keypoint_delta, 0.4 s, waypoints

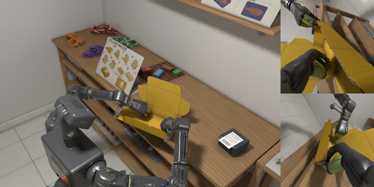R 157 1119 1080, 20 93 29, -72 -6 70, 7, tips 26 35 122, 22 56 122, 6 59 122, -10 42 56, -22 42 51. L 23 1141 1275, 34 77 54, -85 2 52, 0, tips 17 -44 121, 24 -58 125, 2 -52 122, -10 -43 56, -22 -42 51. Base. Camera 2022, 0 61 79, 100 0 0

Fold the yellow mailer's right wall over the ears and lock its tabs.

R499501501496499504505500494t500499500i500500499m500501500r499499501l501498501 L501507499500503496499503496t503473484i496520491m503510494r500500500l501501501 B500500500
